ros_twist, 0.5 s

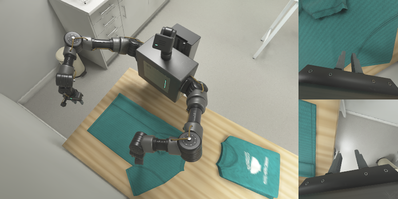R 574 -339 882, 0 0 -100, 58 -81 0, 40. L 542 237 861, 0 -1 -100, 76 65 0, 18. Base. Camera 616 393 1937, -33 -32 -89, -67 74 -1

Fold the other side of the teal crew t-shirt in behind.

right_twist: {linear: {x: 0.011, y: 0.050, z: 0.001}, angular: {x: 0.00, y: 0.00, z: 0.15}}
right_gripper: {position: 0.040}
left_twist: {linear: {x: 0.036, y: 0.033, z: 0.006}, angular: {x: 0.00, y: 0.00, z: -0.08}}
left_gripper: {position: 0.021}
cmd_vel: {linear: {x: 0.000, y: 0.000}, angular: {z: -0.002}}
